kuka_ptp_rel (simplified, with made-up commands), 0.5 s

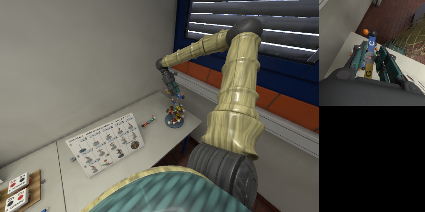R joints 146 56 9 97 -59 -99 5, 539 -610 351, -63 -7 -77, -12 99 0, 33. Torso joints 788. Base. Head -42 43. Camera 111 -58 842, 54 -49 -68, -67 -74 0

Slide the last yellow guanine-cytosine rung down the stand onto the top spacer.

PTP_REL {A1 1.89, A2 2.25, A3 -2.04, A4 1.34, A5 -2.54, A6 0.23, A7 -0.69}
GRIP(0.1)
SET_torso({t1 -1.9})
